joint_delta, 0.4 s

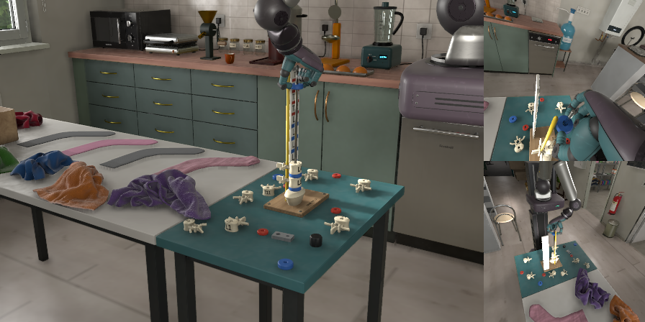R joints 8 37 20 114 124 -66 4, 439 -84 306, 28 -20 -94, -59 -80 0, 16, tips 17 25 107, 17 67 108, 6 45 63, -10 43 56, -22 42 51. Torso joints 792. Base. Camera -64 1127 561, 45 -83 -32, -88 -47 -1

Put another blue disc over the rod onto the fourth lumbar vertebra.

R458687445459400584638485t500505498i501492497m500500500r500499500l501499501 B500500500
